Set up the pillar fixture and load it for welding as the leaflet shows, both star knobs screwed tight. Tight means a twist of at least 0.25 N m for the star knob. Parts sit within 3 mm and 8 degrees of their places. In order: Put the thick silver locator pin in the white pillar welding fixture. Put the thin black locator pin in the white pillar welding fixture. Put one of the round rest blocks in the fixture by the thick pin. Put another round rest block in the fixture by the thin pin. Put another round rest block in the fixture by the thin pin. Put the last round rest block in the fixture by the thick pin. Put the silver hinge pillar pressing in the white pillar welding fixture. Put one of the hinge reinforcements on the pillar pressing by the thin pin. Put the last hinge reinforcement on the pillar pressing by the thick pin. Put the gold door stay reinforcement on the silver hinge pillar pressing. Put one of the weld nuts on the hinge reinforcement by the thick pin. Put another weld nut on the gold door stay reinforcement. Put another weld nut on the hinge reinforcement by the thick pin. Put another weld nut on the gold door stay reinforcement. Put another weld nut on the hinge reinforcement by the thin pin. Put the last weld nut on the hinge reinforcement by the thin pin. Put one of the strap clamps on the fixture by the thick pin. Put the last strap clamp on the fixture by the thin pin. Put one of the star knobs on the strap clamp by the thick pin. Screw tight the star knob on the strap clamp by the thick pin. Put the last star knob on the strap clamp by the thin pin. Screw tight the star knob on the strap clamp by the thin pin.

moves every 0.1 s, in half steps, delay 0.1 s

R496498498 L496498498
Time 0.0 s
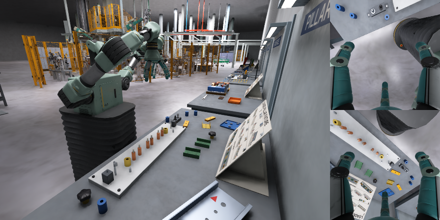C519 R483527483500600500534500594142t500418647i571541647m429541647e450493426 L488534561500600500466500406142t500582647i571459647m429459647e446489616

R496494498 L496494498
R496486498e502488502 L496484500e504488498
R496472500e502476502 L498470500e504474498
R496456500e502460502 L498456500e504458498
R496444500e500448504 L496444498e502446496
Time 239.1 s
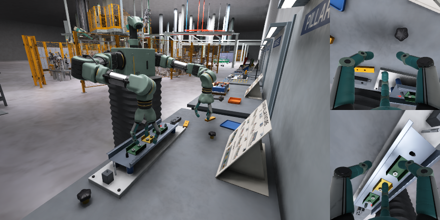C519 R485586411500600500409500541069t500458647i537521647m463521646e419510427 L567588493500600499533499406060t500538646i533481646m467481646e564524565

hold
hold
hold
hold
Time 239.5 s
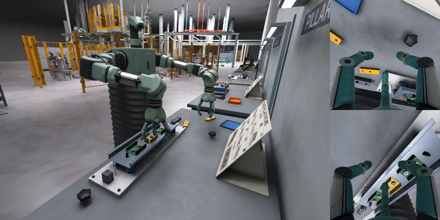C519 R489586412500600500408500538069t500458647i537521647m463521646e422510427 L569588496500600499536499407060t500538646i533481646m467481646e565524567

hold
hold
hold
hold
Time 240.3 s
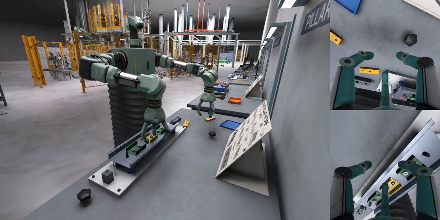C519 R489586412500600500408500539069t500458647i537521647m463521646e422510427 L569588496500600500536500407060t500538646i533481646m467481646e565524567

L517478543500494500500
L535488585500488500500
L549510618500482500500
L559532641500478500500
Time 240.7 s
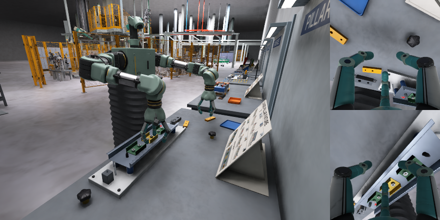C519 R489586412500600501408500539069t500458647i537521647m463521646e422510427 L573586503501600500539500408060t500538646i533481646m467481646e568523577

L562542651500476502500
L562546651500476502500
L562546649500478502500
L555548637500480500500
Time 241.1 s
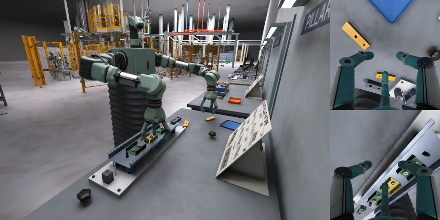C519 R490586413500600500408500539069t500458647i537521647m463521646e422510427 L583593528500600500551500414060t500538646i533481646m467481646e571527600

L549546618500482500500
L533546585
L520540552502492500500
L508530525
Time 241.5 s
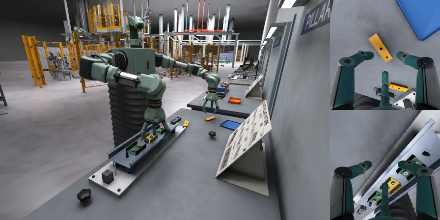C519 R490585413500600500408500539069t500458647i537521647m463521646e422510427 L591602547500600500559500419060t500538646i533481646m467481646e570530613

L501520508
L500510502
hold
hold
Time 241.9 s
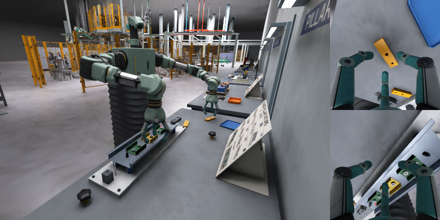C519 R490586412500600500408500538069t500458647i537521647m463521646e422510427 L591605548500600500560501420060t500538646i533481646m467481646e569531613

hold
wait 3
L494520502498498500500
L490542501
L488558501
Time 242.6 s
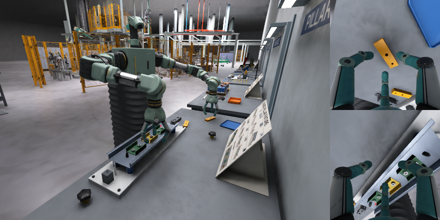C519 R490586412500600500408500539069t500458647i537521647m463521646e422510427 L591608548500600500560500420060t500538646i533481646m467481646e569533613

L492554499
L496536500
hold
hold
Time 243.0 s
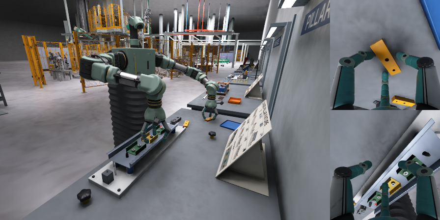C519 R490586412500600500408500539069t500458647i537521647m463521646e422510427 L590616548500600500561500420060t500538646i533481646m467481646e568537612

hold
L498496502500500498500
hold
hold
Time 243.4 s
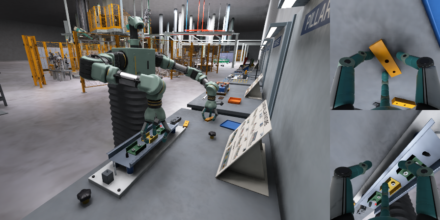C519 R490586413500600500408500538069t500458647i537521647m463521646e422510427 L590616548500600500561500420060t500538646i533481646m467481646e568537612

hold
Lt500489502
Lt500488501
Lt500481496
Lt500478492
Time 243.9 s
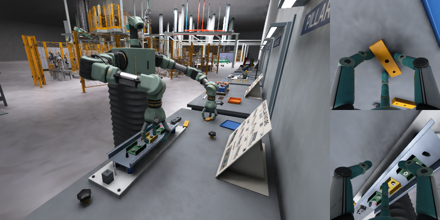C519 R490586412500600500408500539069t500458647i537521647m463521646e422510427 L590615548501600500561499420054t500528648i533481646m467481646e568537612

Lt500478491
Lt500480491
Lt500481492
Lt500482492
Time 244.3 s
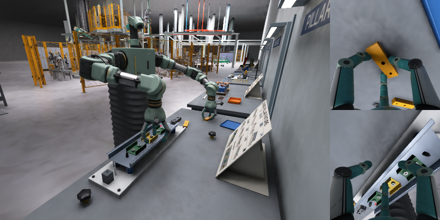C519 R490586412500600500408500539069t500458647i537521647m463521646e422510427 L590615548500600500561500420050t500516644i533475647m467475647e568537612

Lt500483493m501506500
Lt500483493
Lt500482492
hold
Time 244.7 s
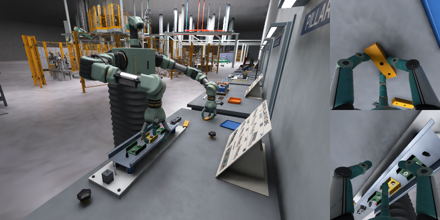C519 R490586412500600500408500539069t500458647i537521647m463521646e422510427 L590615547500600500561500420050t500513645i533473647m467472647e568537612

hold
L498474502
L494448500500504500500
L475414486498522500500
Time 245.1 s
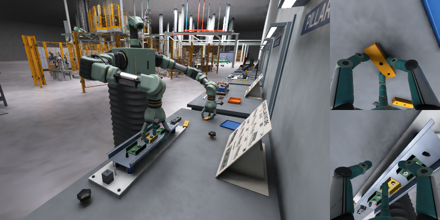C519 R490586412500600500408500539069t500458647i537521647m463521646e422510427 L590613548500600500560500420051t500512645i533471647m467471647e568535613

L450398470498544500500e515454491
L423408454500568500500e514460473
L408430443500584500500
L401456438502592500500
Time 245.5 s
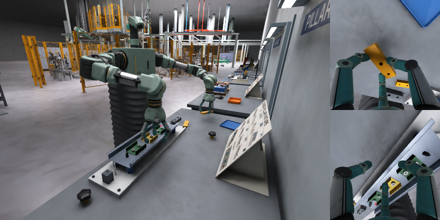C519 R490585413500600500408500539069t500458647i537521647m463521646e422510427 L580599541500600499532499405051t500512645i533471647m467471647e570528611

L399470438500594500500
L397478438500596500500
L396480440500596500500
L396480442500596500500
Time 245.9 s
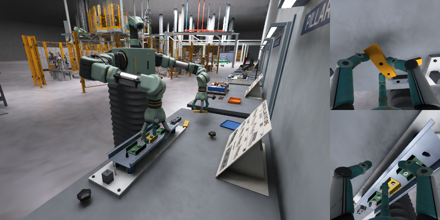C519 R490586412500600500408500539069t500458647i537521647m463521646e422510427 L564595530500600499478499402051t500512645i533471647m467471647e571525600

L398480442500594500500
L398480442500594502500
L400480444500594502500
L400480444500594500500
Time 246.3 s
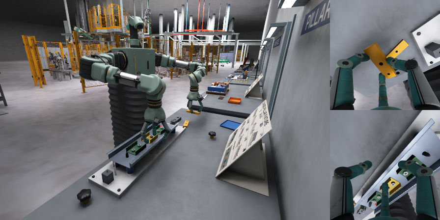C519 R490586412500600500408500539069t500458647i537521647m463521646e422510427 L545592519499600500426499433051t500512645i533471647m467471647e571522586

L402480446500594500500
L402480446500594500500
L404480446500594500500
L404480446500594500500
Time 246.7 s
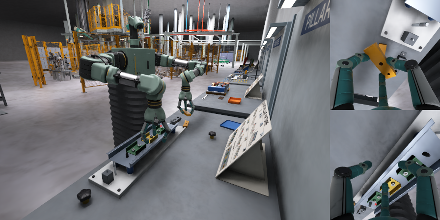C519 R490586412500600500408500539069t500458647i537521647m463521646e422510427 L531590511500600500404500474051t500512645i533471647m467471647e567518570

L406480446500594500500e457482404
L408486449500592500500e453486408
L414492451500586500500e451490414
L431502462500570500500e457492430
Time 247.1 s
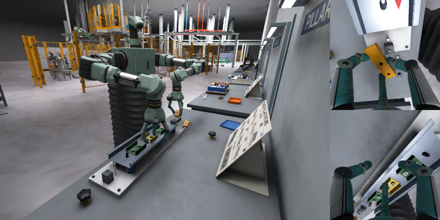C519 R489586412500600500408500538069t500458647i537521647m463521646e422510427 L516588502500600501403500526051t500512645i533471647m467471647e560515555

L450510474500550502500e468498451
L471512486498530502500
L486512495
L496506500498506500500
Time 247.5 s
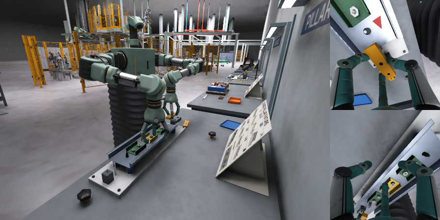C519 R490586412500600500408500539069t500458647i537521647m463521646e422510427 L509591497499600500412499548051t500512645i533471647m467471647e556514548

hold
hold
hold
L498496504
hold
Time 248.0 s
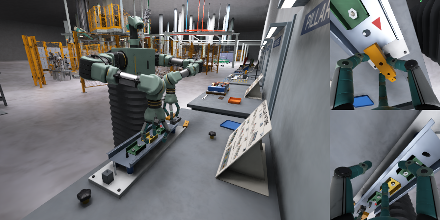C519 R489586412500600501408500538069t500458647i537521647m463521646e422510427 L509591497499600500413499548051t500512645i533471647m467471647e555515548

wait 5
L502496504
hold
hold
hold
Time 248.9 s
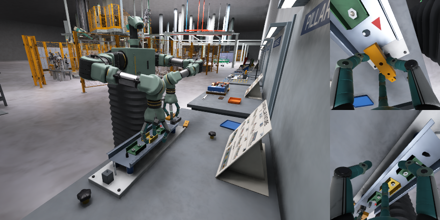C519 R490586412500600500408500539069t500458647i537521647m463521646e422510427 L509591498499600500413499548051t500512645i533471647m467471647e555515548

hold
L498498504498500496500
L498502504497500492500
L498506504493500489500
L498508504493500489500
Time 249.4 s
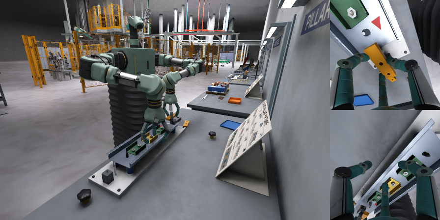C519 R490586412500600500408500538069t500458647i537521647m463521646e422510427 L509592498504600498413504548051t500512645i533471647m467471647e555515547

L498510504495500492500
L498510504
L500512504
L500510504
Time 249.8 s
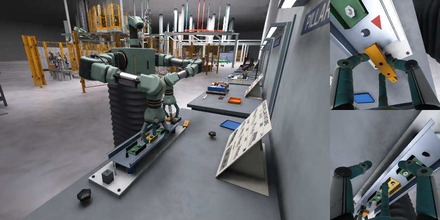C519 R489586412500600500408500539069t500458647i537521647m463521646e422510427 L509594498506600497413507548051t500512645i533471647m467471647e554516546

L500510504
L500510504
L500510502
L500510502
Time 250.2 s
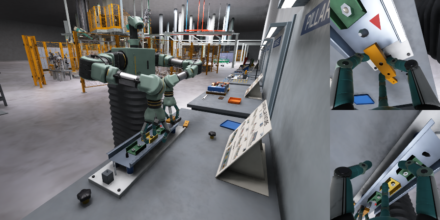C519 R490586412500600500408500539069t500458647i537521647m463521646e422510427 L509597498506600497413507548051t500512645i533471647m467471647e554517546

L500510502
L500510504
L500510504
L500510504
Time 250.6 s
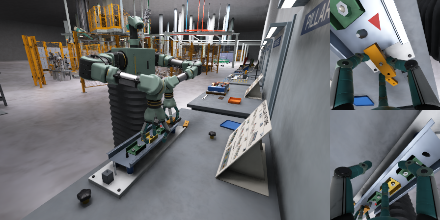C519 R490586412500600500408500538069t500458647i537521647m463521646e422510427 L509600498506600497413507548051t500512645i533471647m467471647e554519546

L498508502
hold
hold
L500500504
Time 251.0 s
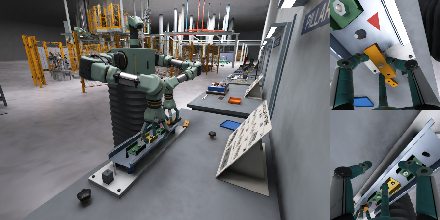C519 R489586412500600500408500539069t500458647i537521647m463521646e422510427 L509600498507600497413507548051t500511645i533471647m467471647e553520546

hold
L500496502
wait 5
Rt500502500i498499500m501499500 L502496502t500486493i498505500m503506500
Rt500503500i496498500m503498500 L506498500t500494497i500504500m500504500
Rt500511498i486492497m513492497 L510498499t500501500i501500500m499500500
R502494506t500502500i498499500m502499500 L512498497t500502500i502500500m498499500
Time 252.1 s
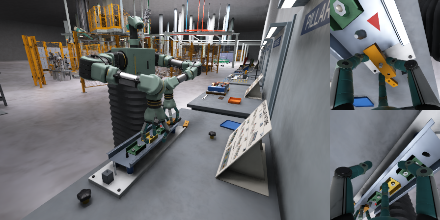C519 R489586412500600500408500538064t500460647i534520647m465520646e422510427 L510600498506600497413507548051t500512645i533470647m467471647e553519546

R508484521t500510498i489493497m511494498 L514498495t500502500i503499500m497498500
R519472544t500497501i505503501m496502502 L512496497t500502499i504498500m496498500
R537472583500498500500 L510478497t500514500i510498500m491498500
R553480617500496500500m494503501 L512456503498498500500t500522499i510500500m490501500
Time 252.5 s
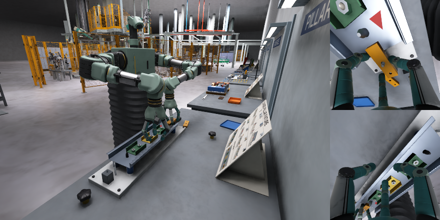C519 R491583416500600500408500539051t500466646i528516646m471517646e423509427 L511600497506600497413507549061t500520646i536469647m463469647e554519547

R563494643 L535432515498490500500t500527499i507503500m493503500
R568500654500496500500 L566422531500482502500t500514500i501505500m499505500
R568506656500496500500 L605426546500472504500t500503501i497505500m503505500
R570508658500494500500 L632434557500466504500i495505500m505505500
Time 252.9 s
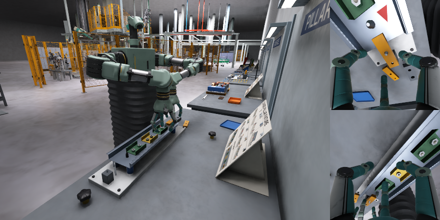C519 R501582438500600500407500537060t500462647i533519646m467519646e435510429 L518590499506600497410507543083t500545646i544473647m456473647e560510554

R568508656 L647442566500460504500i494505500m505504500
R570508656500496500500 L649444568500458504500i495504500m505504500
R568508656500496500500 L649446570500458504500e543476620
R568508656500496500500 L647444570502458504500
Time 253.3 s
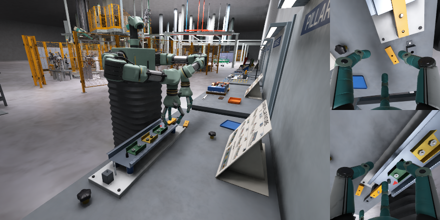C519 R513584463500600500406500534060t500462647i533519646m467519646e452513435 L541580509504600497403504522071t500543647i538478647m462478647e569504575

R566508654500496500500 L647446570502458504500
R568508654500496500500 L647446570502458504500
R566510654500496500500 L645450570502460504500
R568510654500496498500 L637456567502462504500
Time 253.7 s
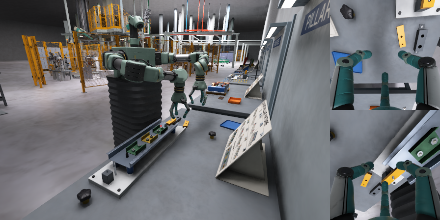C519 R526586492499600500405499532060t500462647i533519646m467519646e472516448 L569571522501600499400501496070t500543647i537478647m463479647e573499592

R564522650500496498500 L614478555502468502500
R561538641500496498500 L583500541502476500500
R549562614 L546510522500486500500
R536578583
